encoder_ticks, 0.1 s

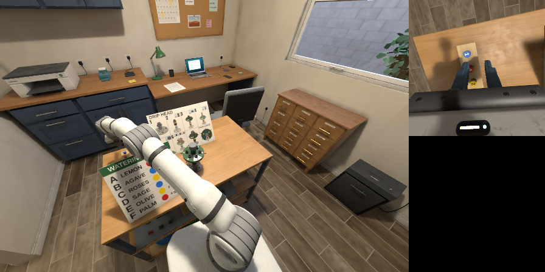R joints -31 64 47 -10 56 35, 747 383 104, 27 0 -96, 1 -100 0, 28. Torso joints 506. Base. Camera 1 120 743, 68 -27 -68, -36 -93 0
1690,2775,2587,1938,2680,2451,28,506,0,0,2048

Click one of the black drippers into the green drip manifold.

1687,2841,2508,1968,2659,2318,28,506,0,0,2048
